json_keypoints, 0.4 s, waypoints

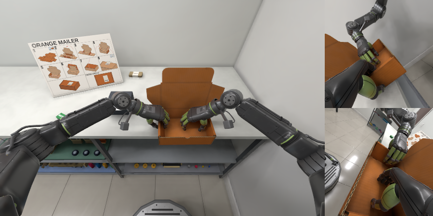R 452 -145 818, 0 1 -100, 16 99 1, 55, tips 14 14 124, 21 84 126, 4 84 125, -13 85 122, -27 87 110. L 459 8 828, 8 -23 -97, 1 97 -23, 19, tips 16 -31 124, 21 -64 126, 3 -64 127, -13 -64 121, -28 -62 109. Base. Head 0 47. Camera 101 -1 1337, 68 0 -73, 0 -100 0
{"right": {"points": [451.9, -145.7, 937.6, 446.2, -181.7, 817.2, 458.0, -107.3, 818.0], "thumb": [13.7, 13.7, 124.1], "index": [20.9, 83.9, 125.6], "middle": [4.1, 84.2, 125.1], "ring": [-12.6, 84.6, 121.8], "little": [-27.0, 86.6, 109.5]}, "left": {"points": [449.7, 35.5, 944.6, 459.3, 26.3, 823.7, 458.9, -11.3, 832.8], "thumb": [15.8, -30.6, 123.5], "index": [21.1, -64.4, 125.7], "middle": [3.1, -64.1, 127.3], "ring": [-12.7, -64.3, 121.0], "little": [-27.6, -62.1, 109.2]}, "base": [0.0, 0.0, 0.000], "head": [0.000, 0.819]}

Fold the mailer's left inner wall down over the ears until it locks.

{"right": {"points": [450.4, -147.7, 925.0, 443.3, -185.5, 804.9, 455.5, -109.0, 805.1], "thumb": [15.0, 11.4, 124.2], "index": [20.6, 82.8, 124.9], "middle": [4.0, 83.7, 125.5], "ring": [-12.5, 83.9, 121.8]}, "left": {"points": [452.6, 40.0, 949.2, 462.3, 20.3, 830.7, 462.2, 0.9, 835.7], "thumb": [18.8, -61.8, 110.3], "index": [20.1, -44.0, 118.5], "middle": [4.1, -46.8, 120.2], "ring": [-12.5, -62.0, 120.2], "little": [-27.3, -59.4, 108.4]}}
